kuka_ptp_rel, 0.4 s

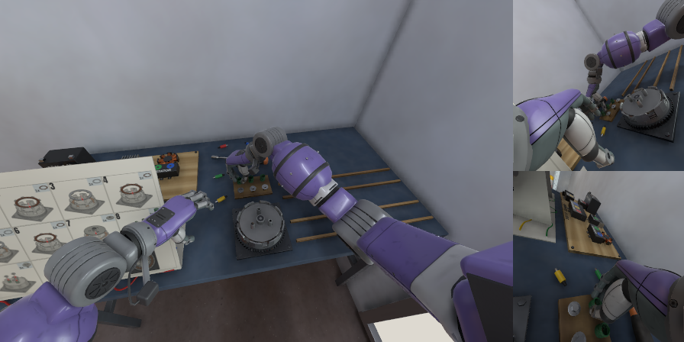R joints 54 17 -31 80 43 -68 -19, 563 -68 32, -1 0 -100, 71 71 -1, 13, tips 15 31 124, 24 58 125, 6 60 125, -10 41 60. L joints 17 36 -23 136 33 -54 2, 383 59 113, 28 -26 -92, -67 63 -39, 70, tips 15 -4 125, 21 -89 125, 4 -89 125, -12 -90 122. Torso joints 488. Base. Camera 132 -20 539, 65 -17 -74, -25 -97 0

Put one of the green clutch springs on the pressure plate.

R: PTP_REL {A1 0.61, A2 0.54, A3 0.31, A4 2.27, A5 0.22, A6 -2.23, A7 1.33}
R: GRIP(0.0)
L: GRIP(70.0)
